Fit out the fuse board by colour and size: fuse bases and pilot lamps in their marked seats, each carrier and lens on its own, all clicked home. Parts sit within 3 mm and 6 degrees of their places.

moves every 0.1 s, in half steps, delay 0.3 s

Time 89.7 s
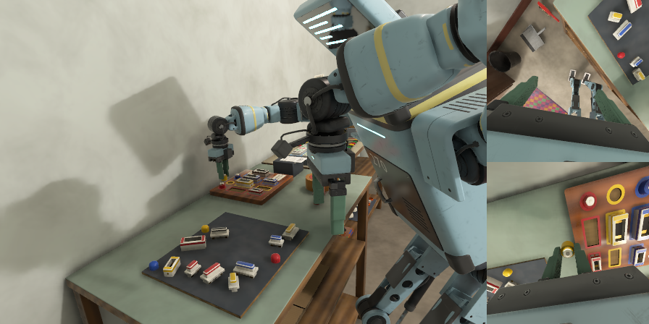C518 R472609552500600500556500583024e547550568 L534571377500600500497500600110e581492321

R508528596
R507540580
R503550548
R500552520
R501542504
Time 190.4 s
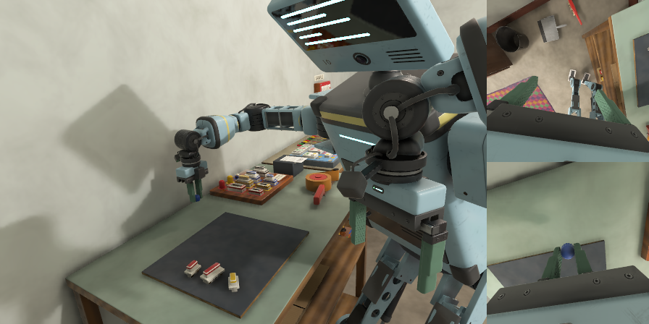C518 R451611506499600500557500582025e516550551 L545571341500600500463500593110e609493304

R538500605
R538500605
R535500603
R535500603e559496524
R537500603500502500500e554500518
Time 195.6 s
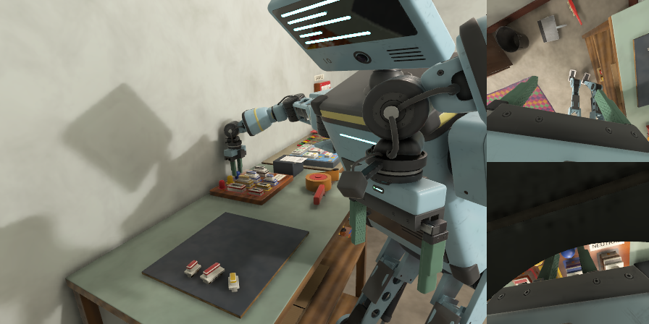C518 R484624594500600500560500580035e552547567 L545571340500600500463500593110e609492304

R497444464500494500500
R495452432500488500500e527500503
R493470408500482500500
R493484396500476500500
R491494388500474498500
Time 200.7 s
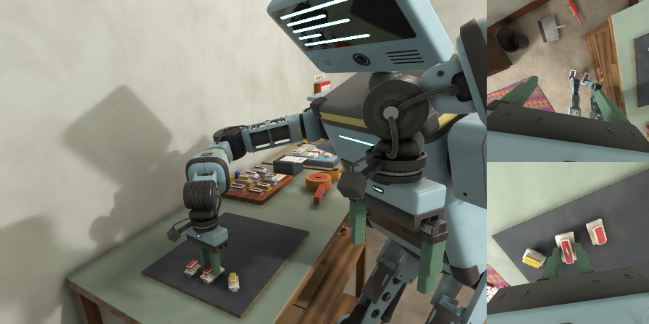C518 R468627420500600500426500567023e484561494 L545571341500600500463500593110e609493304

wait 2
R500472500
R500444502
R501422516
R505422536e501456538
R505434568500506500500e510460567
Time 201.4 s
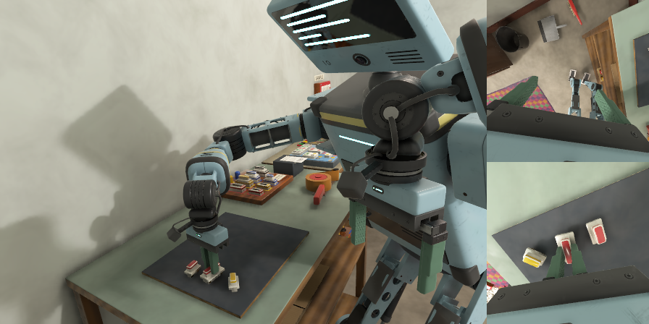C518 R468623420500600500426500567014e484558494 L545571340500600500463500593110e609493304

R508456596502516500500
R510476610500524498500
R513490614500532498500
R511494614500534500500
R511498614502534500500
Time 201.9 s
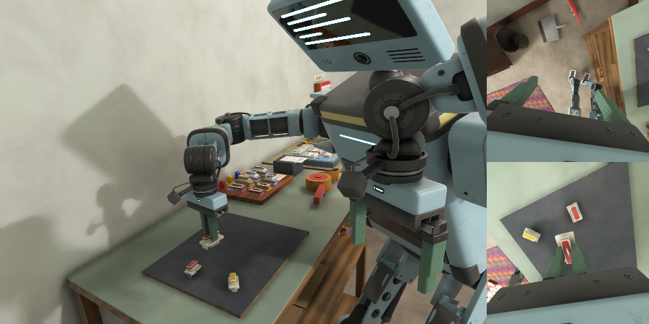C518 R469608433499600500429500571014e486551508 L545571340500600500463500593110e609492304

R511500612502536500500
R511500612502536500500
R511498614500534500500
R511500614500534498500
R511500612500534498500
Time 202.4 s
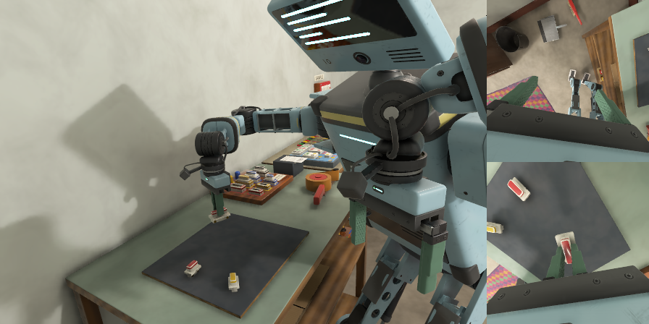C518 R473606466500600500457500590014e504550540 L545571341500600500463500593110e609492304

R511500612502536500500
R511500612502536500500
R511500614500534500500
R511498614500534500500e583492540
R511498612502534500500e578498534
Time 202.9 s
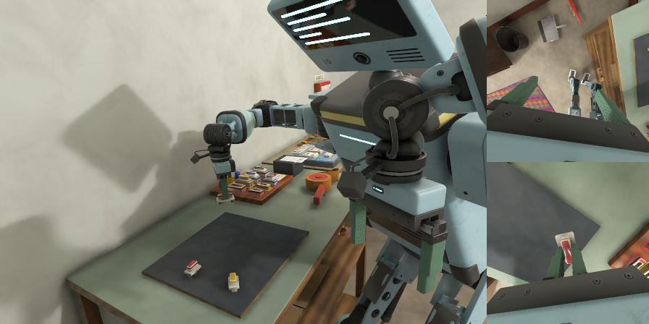C518 R476606497500600500489500599014e526548558 L545571341500600500463500593110e609492304

R511500612502534500500e574500525
R509500612500536500500e569498520
R511504614500536500500
R511506612502534500500
R511510604502534500500
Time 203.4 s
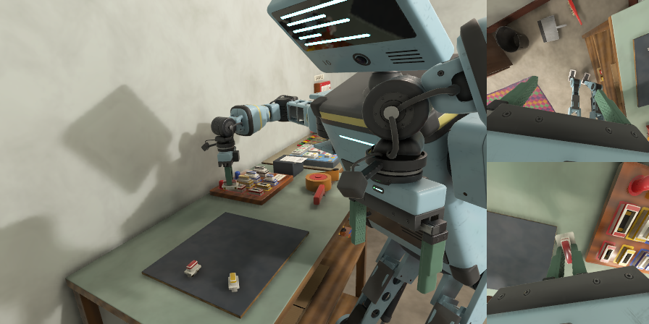C518 R479606524500600500517500598014e544547565 L545571341500600500463500593110e609493304

R509516590500534500500
R505528562500528502500e519504503
R503536536502520502500e506508501
R501534514502510500500
R501526504
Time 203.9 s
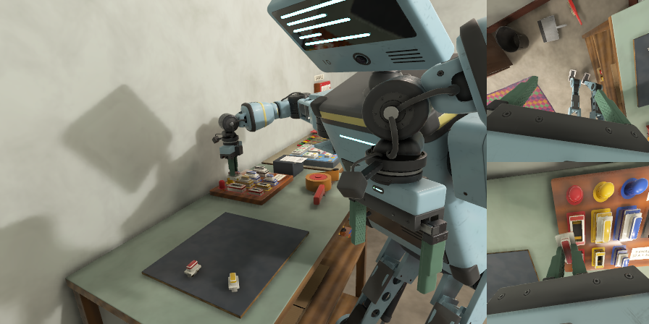C518 R482609552500600499548501588014e557545568 L545571341500600500463500593110e609493304

R500514498
R500508498
hold
R500502500
hold
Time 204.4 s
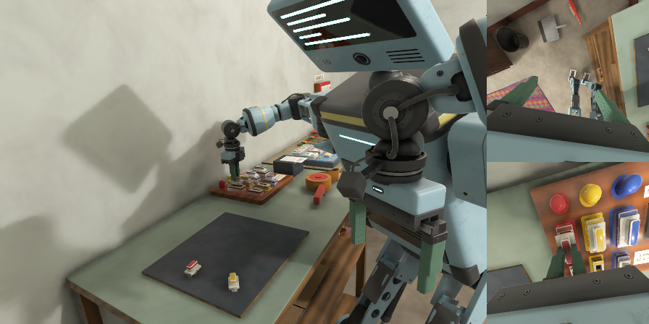C518 R483616557500600500556500583014e557546568 L545571341500600500463500593110e609493304

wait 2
R500500502
R498502502
R498508502
R500514500
hold
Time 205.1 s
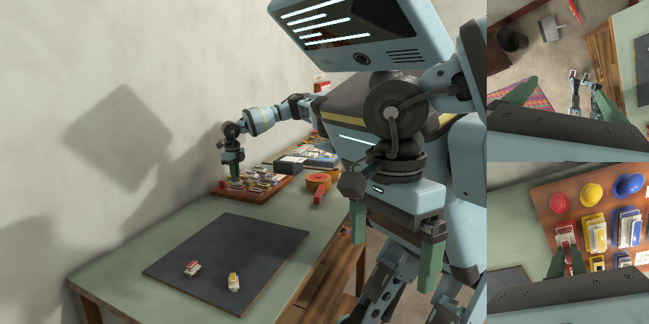C518 R483617557500600500556500583014e557546568 L545571341500600500463500593110e609493304

R500506500
hold
hold
R500512500
R500522500
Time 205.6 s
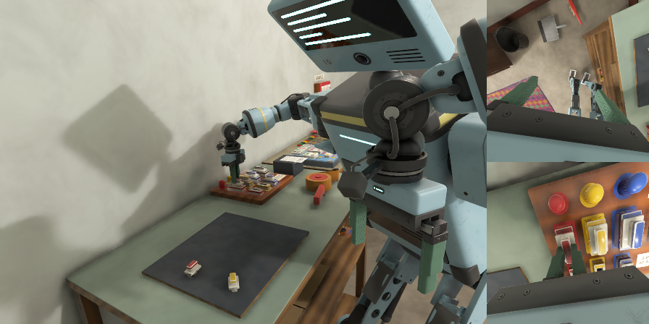C518 R483619558500600500556500583014e556546568 L545571340500600500463500593110e609493304

R500530500
R500536500
R500532500
R500530500
R500518500500500500500
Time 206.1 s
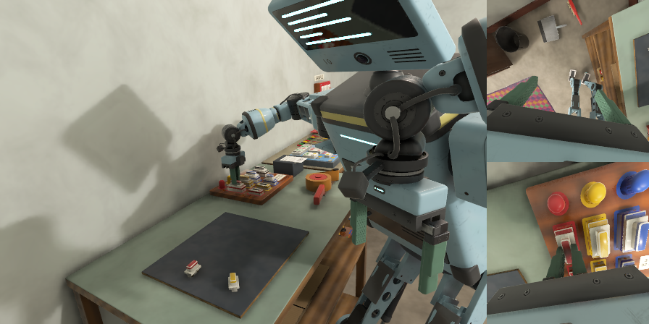C518 R483621558500600500556500583014e555546567 L546571340500600500463500593110e609493304

R500506500
R500502500
hold
hold
R500502500500500500510
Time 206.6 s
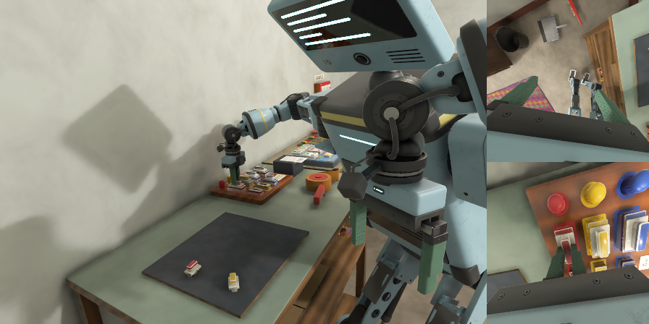C518 R483621558500600500556500583014e556546568 L545571341500600500463500593110e609493304

hold
hold
hold
R500496500
R499474496e506506501
R497454486
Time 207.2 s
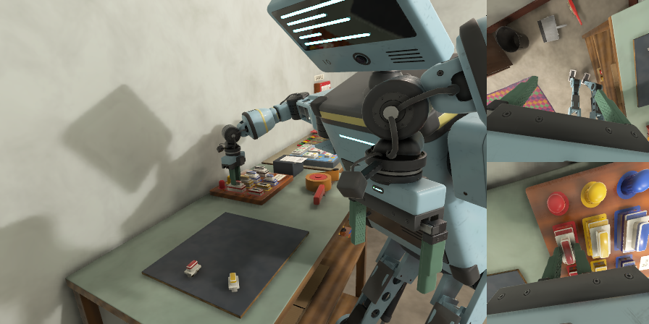C518 R483621558500600500556500583024e556546568 L545571340500600500463500593110e609493304

R489454453500506500503
R483468420500514500500
R480482402500524500500
R479492398500532500500
R479496396500534498500
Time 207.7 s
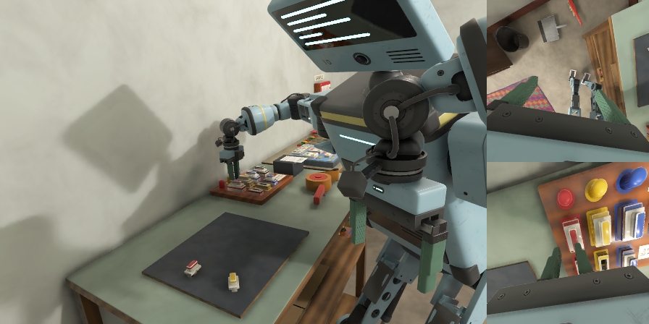C518 R481612548499600500560500580027e554546567 L545571341500600500463500593110e609493304

R479498396498534498500
R479500396498534500500
R479502396500534500500
R479500396500534500500
R479500396500534500500
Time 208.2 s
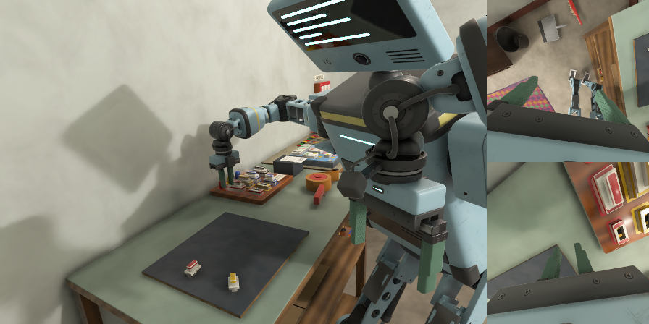C518 R474611521500600500581500558027e538547563 L545571341500600500463500593110e609493304

R479500396500534500500
R479500396500534500500e421504447
R479500396498534500500e424502441
R479500396498534500500e427502436
R479502396500534500500e428504428
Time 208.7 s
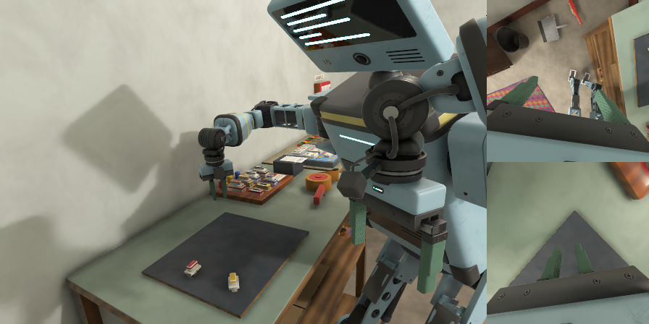C518 R469611496500600501594500534027e521550555 L545571341500600500463500593110e609493304

R479500398500534500500e433504425
R479498398500534502500e438506420
R479500396500534502500e444504417
R479502396500534500500e449502414
R479502396498534500500
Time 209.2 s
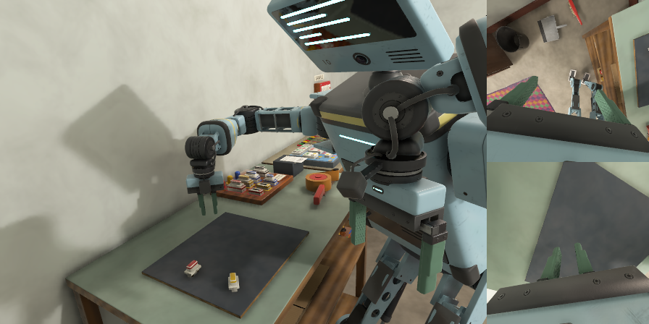C518 R462611465500600501600500499027e498551533 L545571341500600500463500593110e609493304

R479502398498534500500
R479502398500534500500
R480508402500534500500
R482516416500532502500
R489532449500526502500
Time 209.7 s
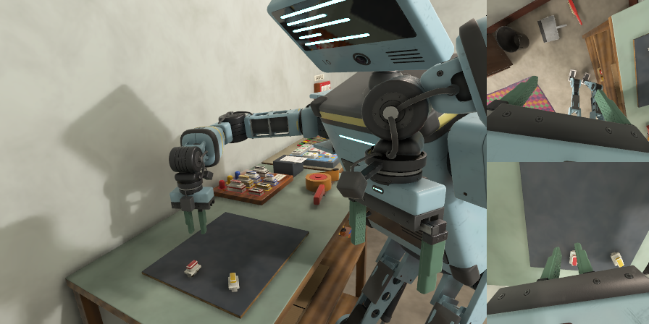C518 R457611440500600500596500471027e488551513 L545571341500600500463500593110e609493304

R497544482498518502500
R500542500498510500500
R500528502
R500514500
hold
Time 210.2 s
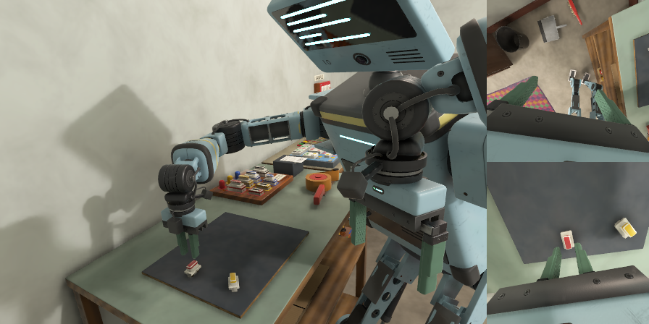C518 R454619426500600500586500449027e484557496 L545571341500600500463500593110e609493304

hold
R500500502
hold
hold
R500510500
R502518502500502500500
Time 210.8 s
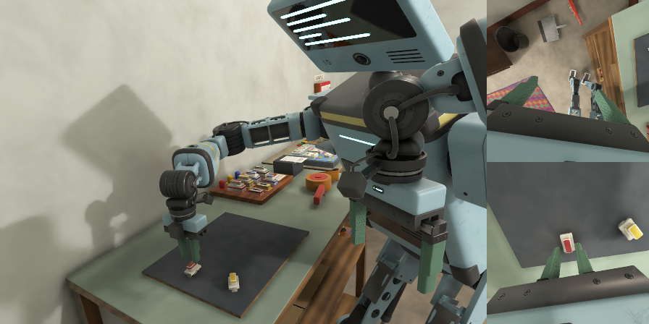C518 R454621426500600500586500449027e484557496 L545571341500600500463500593110e609493304

R502524502
R500522500
R500518500
R500512500
hold
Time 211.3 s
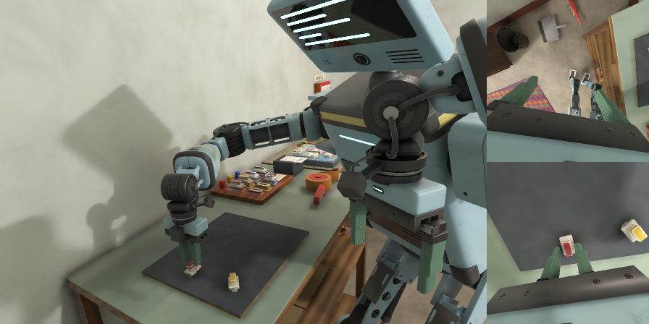C518 R454625426500600500586500448027e484560495 L545571341500600500463500593110e609493304

hold
R500500500500500500473
hold
hold
hold
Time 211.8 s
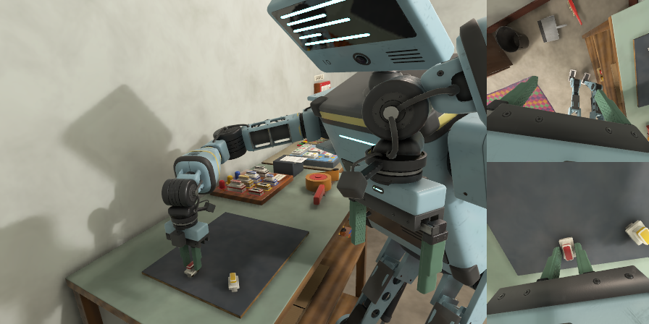C518 R454627426500600500586500448027e484560495 L545571341500600500463500593110e609493304

hold
hold
R500472500
R500444502
R505422515e498456521
R512420532500498500500
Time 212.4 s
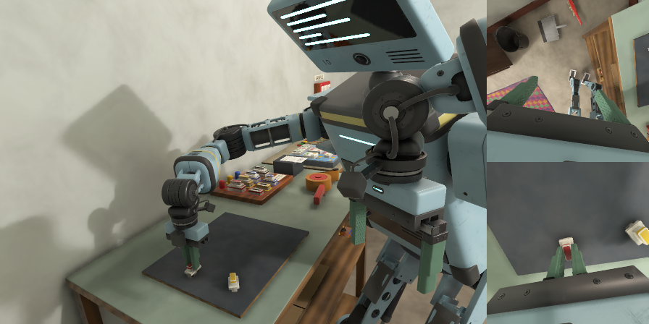C518 R454625426500600500586500448014e484560496 L545571340500600500463500593110e609493304

R523434559500492500500
R533456581500484500500
R538476595500474498500
R539486599502468498500
R539494599502464500500
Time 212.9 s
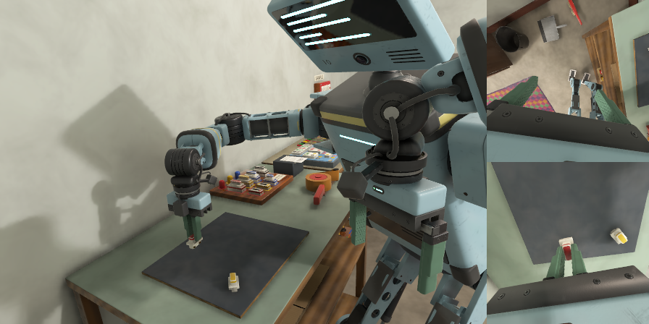C518 R458609435499600500588501452014e485551504 L545571340500600500463500593110e609493304

R538496597500462500500
R538500597500462498500
R539500599500464498500
R541500598502464500500
R540500596502464500500
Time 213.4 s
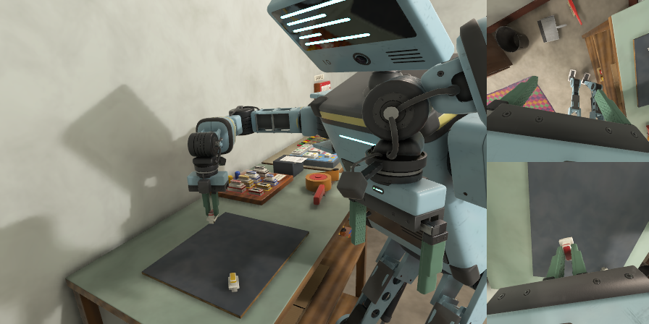C518 R468606461499600500598501481014e496550530 L545571340500600500463500593110e609493304

R538500597500462500500
R538500597500464500500
R539500599500464500500
R539500599502462500500
R538500597502462500500
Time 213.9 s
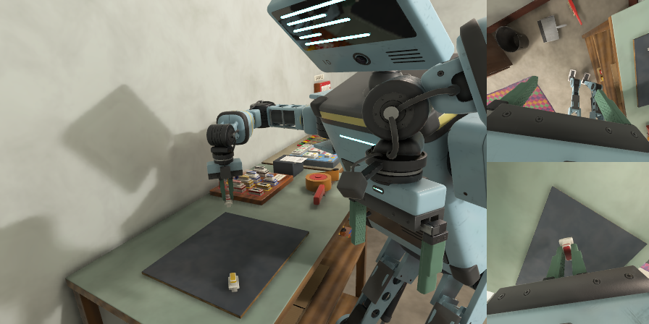C518 R480606490499600500598501519014e521548555 L545571340500600500463500593110e609493304

R538500597500464500500e603500538
R538500597500464498500e603504530
R538500597500462500500e601498520
R539504599502462500500e603492516
R538506597502462500500e593494507
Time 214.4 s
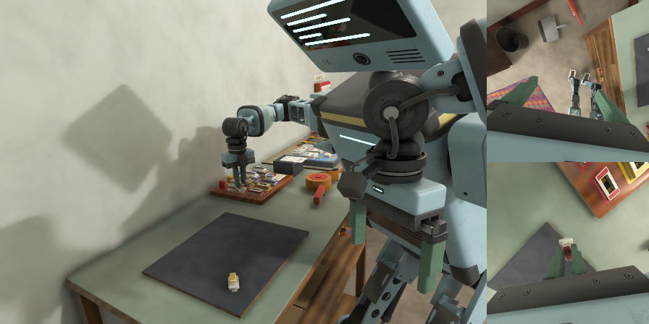C518 R491606516499600500586501550014e549547566 L545571340500600500463500593110e609493304

R535510591500462500500e582496501
R531520582500464500500e569498497
R522534555502470500500
R511542528502478500500
R504536509502488500500
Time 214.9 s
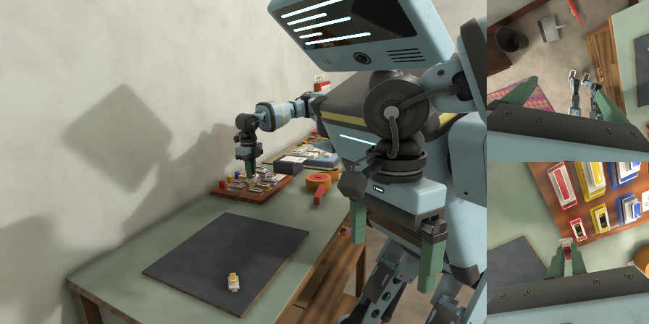C518 R500608538499600500567501574014e569546568 L545571341500600500463500593110e609492304

R500528502
R498516498
R500508498
hold
R500502500
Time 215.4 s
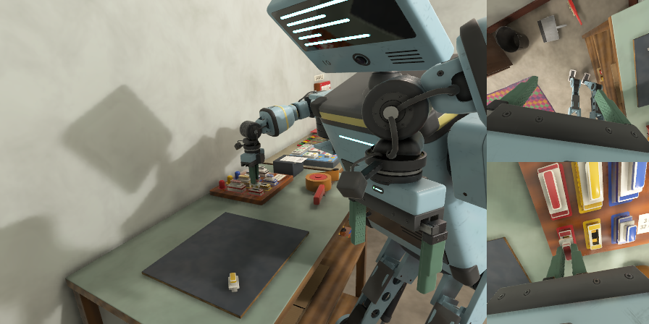C518 R503617544500600501556499583014e574545568 L545571341500600500463500593110e609493304

hold
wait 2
R500502500
R500504500498500500500
R500508500
R500512500
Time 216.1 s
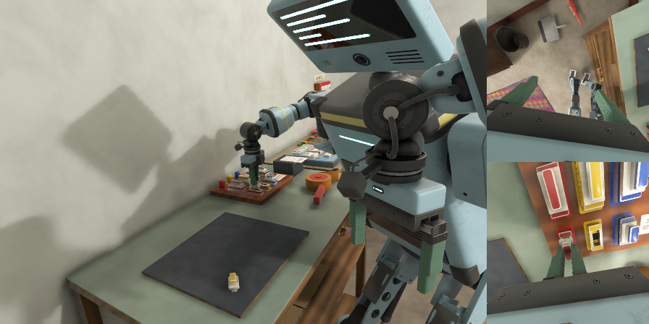C518 R503618544500600501556500583014e574545568 L545571341500600500463500593110e609493304

R500510500
hold
hold
R500512500
R502522500e498508500
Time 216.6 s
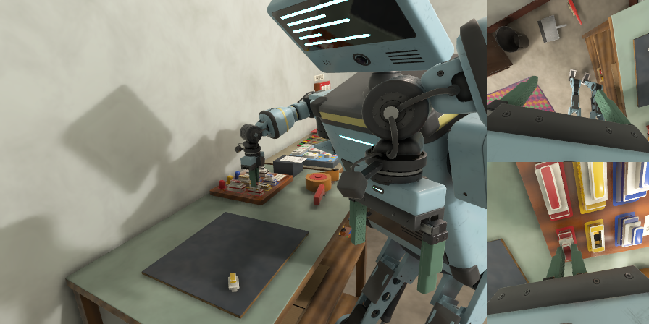C518 R503619544499600500556500583014e573545568 L545571340500600500463500593110e609493304

R502528500
R500532500
R500528502
R500526502
R500516502
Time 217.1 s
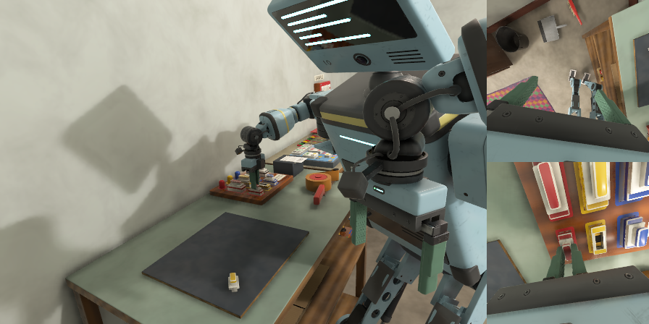C518 R503622544499600500556500583014e573546568 L546571340500600500463500593110e609493304

R500504502
R500500502
hold
hold
R500500502500500498510
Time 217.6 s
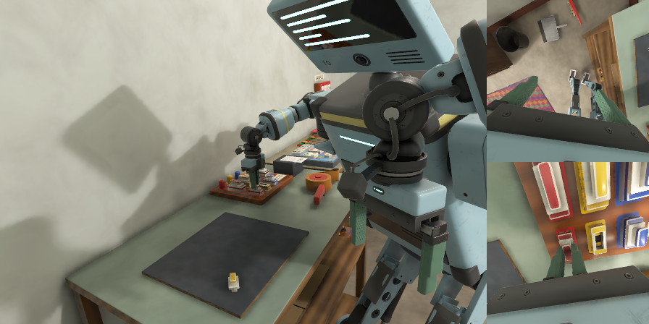C518 R503622544499600500556500583014e573546568 L545571340500600500463500593110e609493304

hold
R500500500500500500500
hold
R500496498
R500474498
R498452490500500500503e510504500
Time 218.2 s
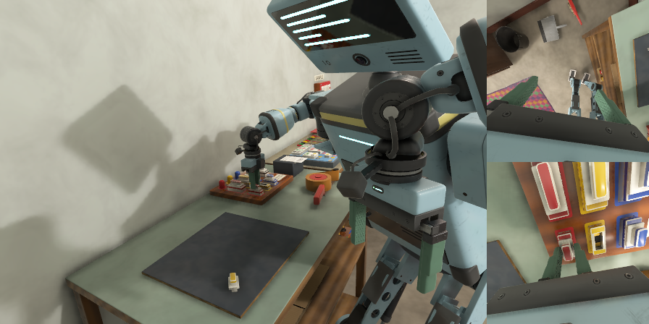C518 R503622544500600500556500583024e573546568 L545571341500600500463500593110e609493304

R494452458500504500500
R490464423500508500500
R486480401500514498500
R485490395500518498500e420506498
R484496393500520500500e411510494
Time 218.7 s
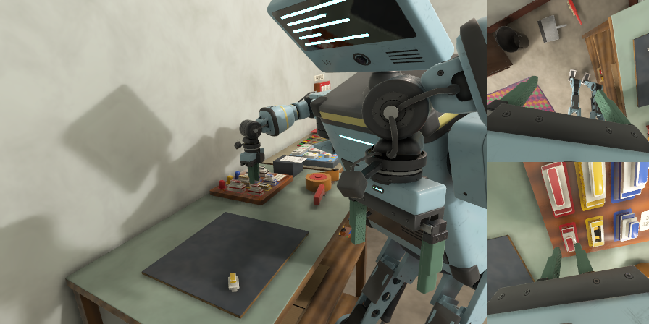C518 R502614540499600500557501582027e573546568 L545571341500600500463500593110e609493304

R484498393500520500500e404508489
R486500393500520500500e396508479
R486500391500522500500
R486500393498522500500
R484500393498520500500
